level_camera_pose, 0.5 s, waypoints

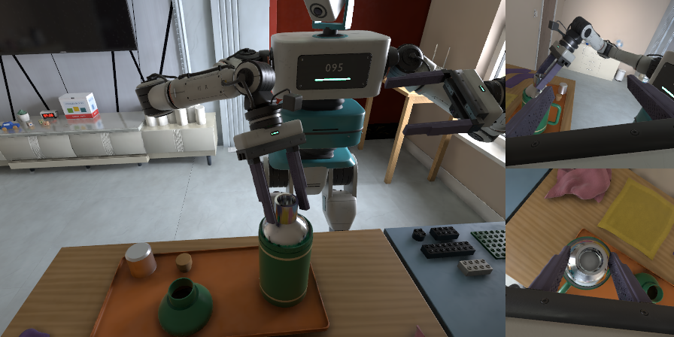R 59 362 427, 23 88 -42, -87 -1 -49, 66. L 312 211 587, -100 9 3, -1 -43 90, 128. Base. Camera 608, -1 53 85, 100 3 0
R515591357523588458413499451066 L578553397400509503499457590128 B500500500

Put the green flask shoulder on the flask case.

R513587359523588459413500451075
